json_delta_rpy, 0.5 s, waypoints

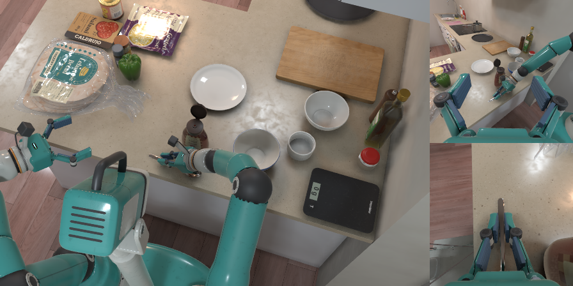R 482 111 930, 9 78 -62, 99 -12 0, 9. L 312 233 1313, 77 -61 -19, -62 -79 2, 96. Camera -129 -218 2321, 46 12 -88, 30 -95 2

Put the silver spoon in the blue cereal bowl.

{"right": {"position": {"x": -9.5, "y": -37.9, "z": 46.6}, "rotation": {"roll": 1.0, "pitch": 0.0, "yaw": -0.1}, "grip": 0.00}}
